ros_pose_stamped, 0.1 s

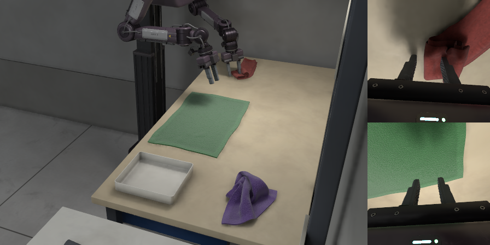R 376 -256 933, 37 -7 -93, 17 98 -1, 34. L 352 105 822, 19 0 -98, 73 67 14, 46. Base. Camera 1020 -1910 1737, -38 78 -50, 90 44 0
right_pose: {position: {x: 0.3756, y: -0.2559, z: 0.9329}, orientation: {x: 0.085, y: 0.978, z: -0.020, w: 0.190}}
right_gripper: {position: 0.0342}
left_pose: {position: {x: 0.3516, y: 0.1048, z: 0.8220}, orientation: {x: 0.402, y: 0.911, z: 0.037, w: 0.090}}
left_gripper: {position: 0.0456}
base: {forward: 0.0000, left: 0.0000, turn_left: 0.000}

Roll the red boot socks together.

right_pose: {position: {x: 0.3751, y: -0.2559, z: 0.9330}, orientation: {x: 0.085, y: 0.978, z: -0.019, w: 0.190}}
left_pose: {position: {x: 0.3546, y: 0.1088, z: 0.8173}, orientation: {x: 0.403, y: 0.910, z: 0.037, w: 0.092}}
left_gripper: {position: 0.0296}
base: {forward: 0.0000, left: -0.0001, turn_left: 0.000}
